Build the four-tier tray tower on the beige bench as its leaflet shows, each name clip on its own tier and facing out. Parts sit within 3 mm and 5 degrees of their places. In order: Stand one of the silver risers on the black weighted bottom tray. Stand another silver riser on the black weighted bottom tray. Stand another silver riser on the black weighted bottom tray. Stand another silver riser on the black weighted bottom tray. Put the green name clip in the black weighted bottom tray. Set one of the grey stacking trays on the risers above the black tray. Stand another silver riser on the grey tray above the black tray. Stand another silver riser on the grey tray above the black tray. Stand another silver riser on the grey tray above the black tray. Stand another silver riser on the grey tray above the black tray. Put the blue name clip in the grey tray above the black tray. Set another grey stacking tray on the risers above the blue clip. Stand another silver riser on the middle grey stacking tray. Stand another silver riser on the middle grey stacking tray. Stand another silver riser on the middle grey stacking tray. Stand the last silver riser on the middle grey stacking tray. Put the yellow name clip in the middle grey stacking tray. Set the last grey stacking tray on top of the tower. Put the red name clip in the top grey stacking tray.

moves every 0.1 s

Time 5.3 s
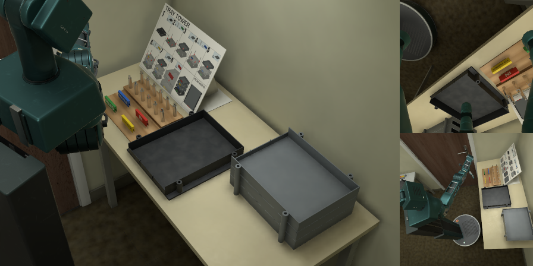C544 R393778586500600500561500579148t500416653i573542653m427542653e416712536

hold
R498506502502502500500t500506500i495497500m505497500
R495515505506504500500t500512500i490494500m510494500
R493526505510504500500t500511500i490494500m510494500
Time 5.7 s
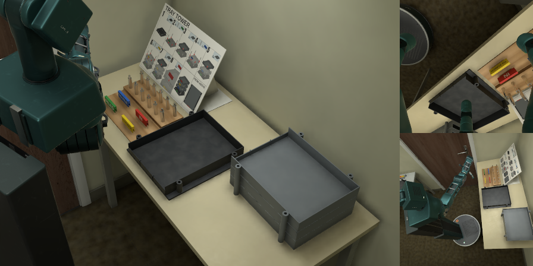C544 R391783588500600506564495577134t500425653i565538653m435538653e416718534

R491536504513503500500t500509500i491495500m509495500
R492536502512499500500t500506500i491495500m509495500
R494528499509494499500t500505500i491495500m509495500
R497516499505494499500t500505500i491495500m509495500
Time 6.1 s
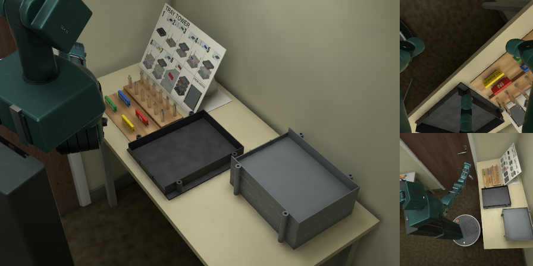C544 R388797588500598521561483578111t500433653i554531653m446531653e415735526

R499507499t500507500i491495500m509495500
Rt500508500i490494500m510494500
Rt500508500i490494500m510494500
Rt500508500i490494500m510494500
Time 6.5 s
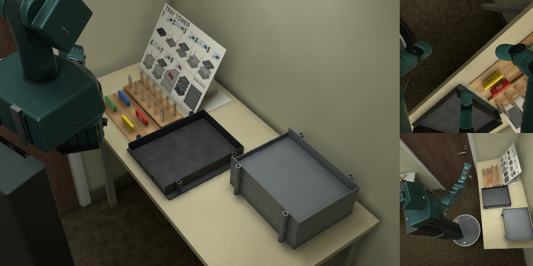C544 R388798588500598521560483578087t500443653i543525653m457525653e415736526

Rt500508500i490494500m510494500
Rt500508500i489494500m511494500 B500500497
Rt500510500i489494500m511494500 B500500492
Rt500512500i489494500m511494500 B500500486
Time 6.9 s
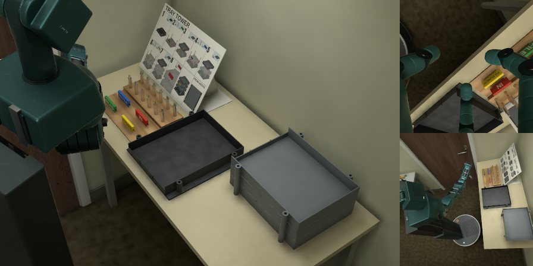C544 R390797589501598521561483577060t500454653i530517653m470517653e416736526

Rt500512500i489493500m511493500 B500500480
R502499500t500513499i495497499m505497499 B500500474
Rt500513499i494497499m506497499 B500500470
R501500500t500513500 B500500465
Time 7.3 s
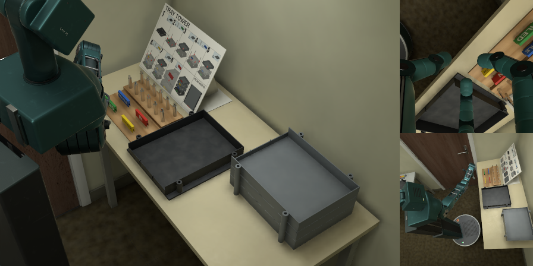C544 R403797591502598521567483572036t500471652i521512652m479512652e422736526

Rt500503499i493496498m507496498 B500500460
Rt500512494i480489490m520489490 B500500455
Rt500501500i500500501m500500501 B500500451
R501500500t500510497i493496496m507496496 B500500446
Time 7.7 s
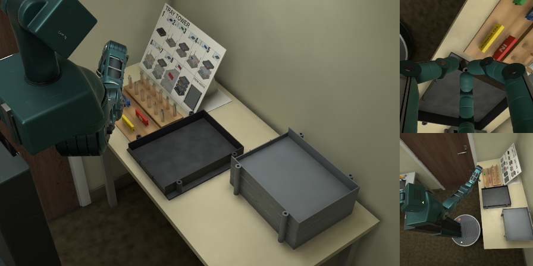C544 R425797592505598521577483562015t500479650i512507649m488507649e434736525

Rt500495503i510506505m490506505 B500500442
Rt500498502 B500500438
B500500435
B500500432
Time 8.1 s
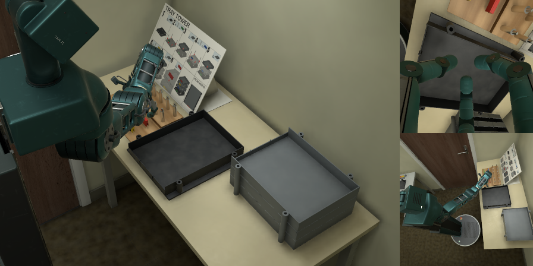C544 R455797588509598519587483546027t500478652i519511652m481511652e450735521

B500500428
B500500425
B500500423
B500500421
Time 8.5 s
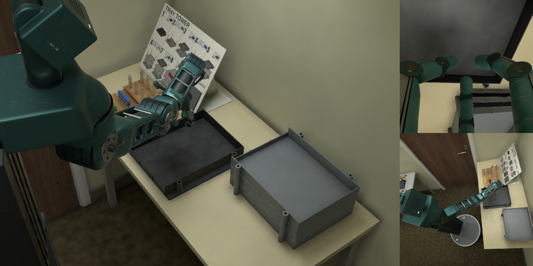C544 R488797576513598517595483524028t500478652i519511653m481511653e468735512

B500500419
R501500499 B500500417
B500500416
R500500499500501500500 B500500415
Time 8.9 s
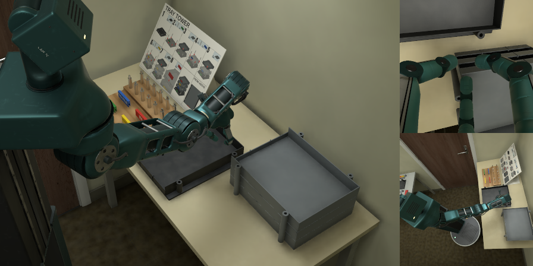C544 R521797554517598513599483499028t500478652i519511653m481511653e485735498

B500500415
B500500415
B500500415
R500499500 B500500415
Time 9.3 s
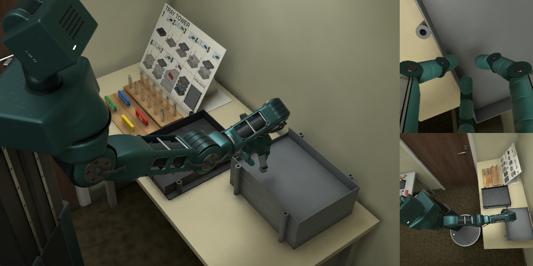C544 R548797524520598508595483473028t500478652i519511653m481511653e498736479

B500500416
B500500418
B500500420
B500500422
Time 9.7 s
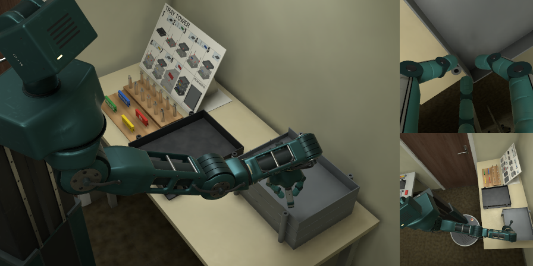C544 R565797490521598503585483450028t500478652i519511653m481511653e506736458

B500500424
B500500427
B500500430
R500500501 B500500434
